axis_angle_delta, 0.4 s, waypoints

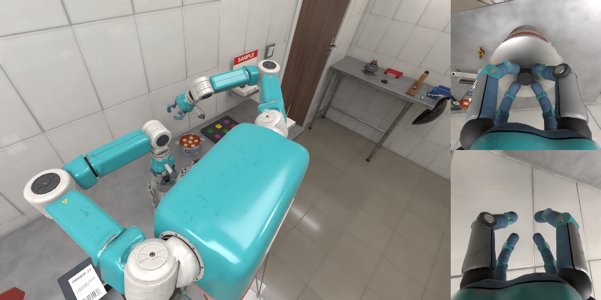R 492 -282 238, 66 11 -74, 41 78 48, 37, tips 0 -25 123, 26 0 123, 0 25 123, -25 0 123. L 305 -11 177, 0 -1 -100, -39 92 -1, 29, tips 0 21 123, 21 0 123, 0 -21 123, -21 0 123. Base. Camera -132 341 863, 35 -62 -70, -84 -54 6

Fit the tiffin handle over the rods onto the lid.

right position: 0.0 0.0 0.0; gripper: 3.7; index: 0.0 0.0 0.0; middle: 0.0 0.0 0.0; ring: 0.0 0.0 0.0
left position: 0.0 0.0 0.7; gripper: 3.4; thumb: 0.0 0.2 0.0; index: 0.3 0.0 0.0; middle: 0.0 -0.3 0.0; ring: -0.3 0.0 0.0
